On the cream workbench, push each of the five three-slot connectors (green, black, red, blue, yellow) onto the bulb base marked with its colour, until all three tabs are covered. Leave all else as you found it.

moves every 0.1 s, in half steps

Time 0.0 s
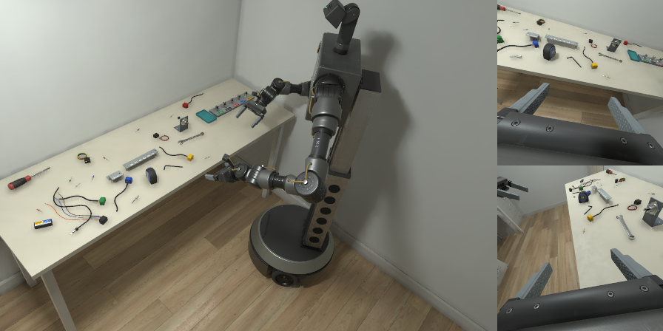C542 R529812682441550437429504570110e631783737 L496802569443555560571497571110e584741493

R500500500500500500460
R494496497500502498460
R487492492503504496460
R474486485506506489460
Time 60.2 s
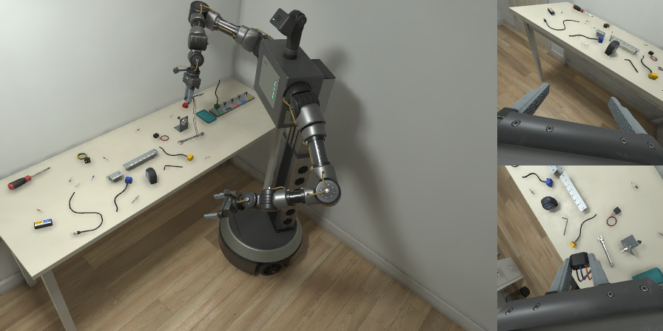C542 R454774665487595470456522587031e457692741 L493820529421555525528497596110e607758505

R560528591484524473500
R559524593486526473500
R559518595488526474500e578532617
R559514597490526474500
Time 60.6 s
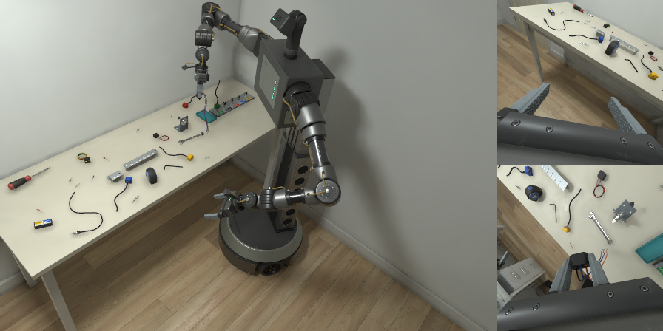C542 R466779684499592462479537590031e470701767 L493820529421555525528497596110e607758505

R559510595492524474500
R561508596494524475500
R561504596496522473500
R561502596498520473500
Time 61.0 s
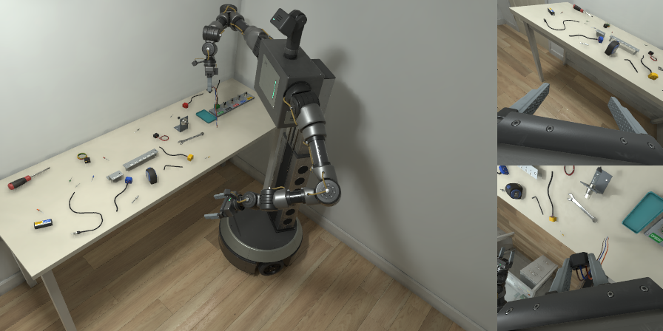C542 R479780705509590457502543590031e494708789 L493820529421555525528497596110e607758505

R563500596500520474500
R563498594500520474500
R565494594502518474500
R567494595507516473500
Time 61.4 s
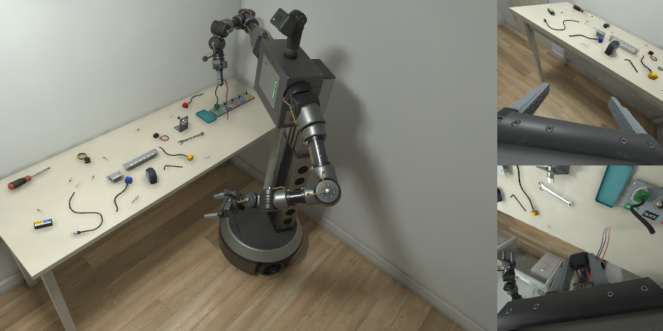C542 R494780725519587455523541588031e520715800 L493820529421555525528497596110e607758505

R569494593509514473500e588504519
R570492591511512473500e577480513
R572492589513510474500e567454509
R569496583515506474500e544436501
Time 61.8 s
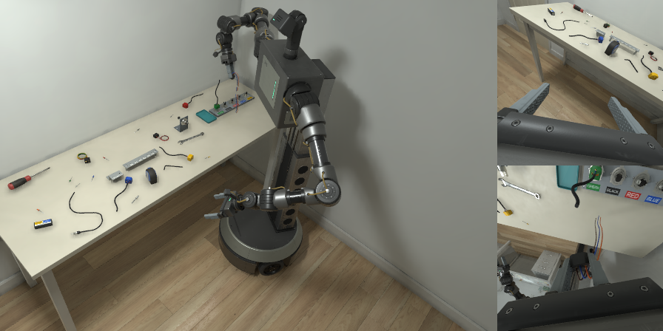C542 R507778741529586457537531588031e539712803 L493820529421555525528497596110e607758505

R545520569512506476500e509440497
R515546553512510480500e475456494
R485572540509514481500e441480492
R468592535507516483500e420500491
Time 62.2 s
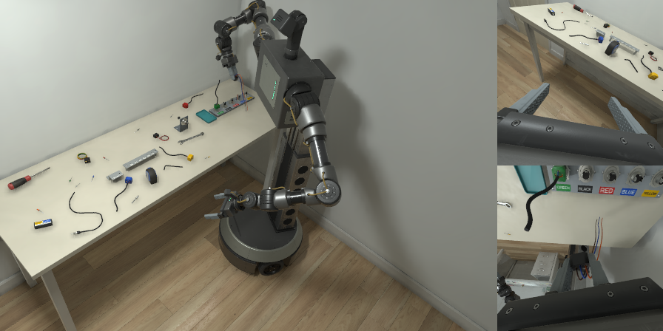C542 R511790754541582461549517586031e535702802 L493820528421555525528497596110e607758505

R462602532505516483500e411522489
R464604530507516485500e419544488
R467604529509516485500
R469602529509516485500
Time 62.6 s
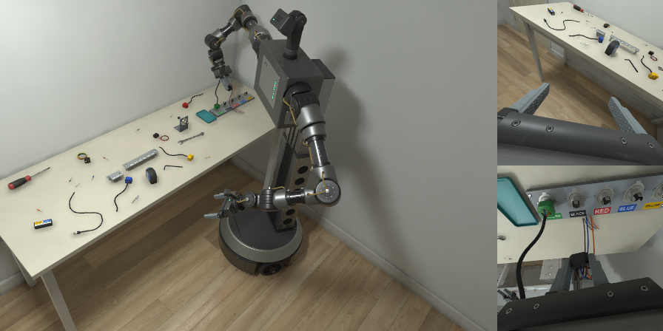C542 R504812761546578458561506579031e517711799 L493820529421555525528497596110e607758505

R472600524506514487500
R477594518506510491500
R484578511503506494500
R493556507502502498500
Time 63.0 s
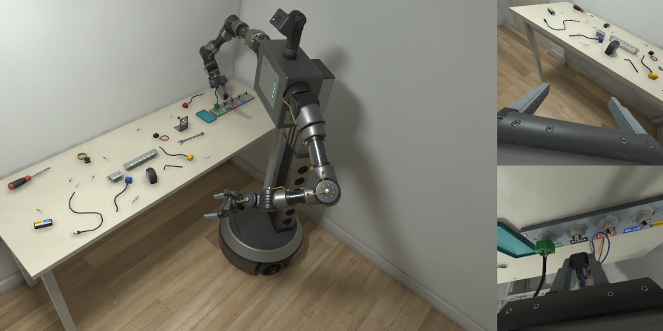C542 R500830764549576457566500575031e505724793 L493820529421555525528497596110e607758505

R498536502
R500522500502500500500
R500510500
hold
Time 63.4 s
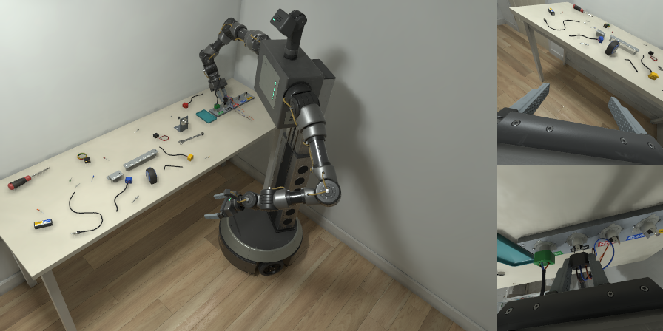C542 R500834765549576458566499575031e502728792 L493820529421555525528497596110e607758505

R498500500
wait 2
R500502500500502500500
R500504500500504498500
R502506500
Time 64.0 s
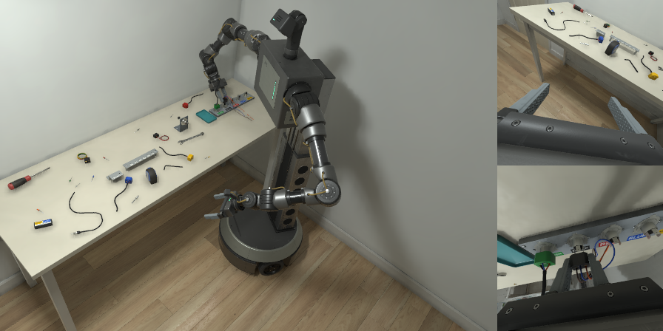C542 R500835765549576457567499574031e502729791 L493820529421555525528497596110e607758505

R500506500
R500506500
R500504500
R500504500
